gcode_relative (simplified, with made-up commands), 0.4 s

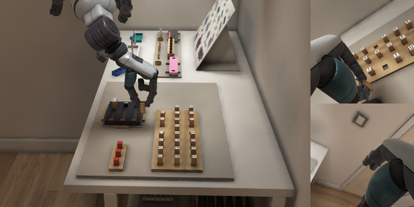R 669 -182 523, 0 0 -100, 100 0 0, 119, tips 21 -14 152, 30 130 154, 6 130 155. L 668 251 107, 1 1 -100, -97 -23 -1, 1, tips 21 -41 152, 25 -72 155, 9 -54 80. Camera 983 -1036 768, -19 87 -45, 98 21 -1

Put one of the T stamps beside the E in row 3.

T1 G91 G1 X-0.1 Y-0.1 Z0.0
T2 G91 G1 X-78.0 Y44.7 Z-2.4 A0.1 B0.3 C1.6 S0.0
